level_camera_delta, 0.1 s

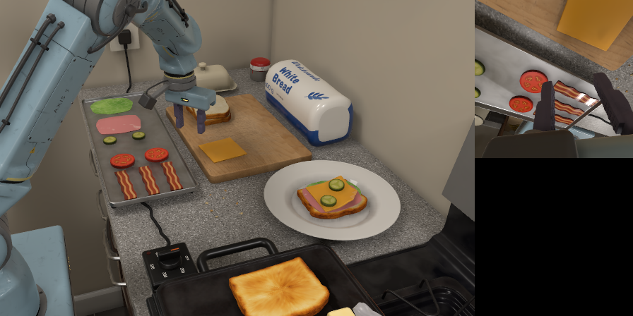R -116 528 1003, 1 100 1, 89 0 -46, 43. Base. Camera 626, 1 52 85, 100 -1 0

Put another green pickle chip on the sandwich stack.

R455506528500495500500 B500500500
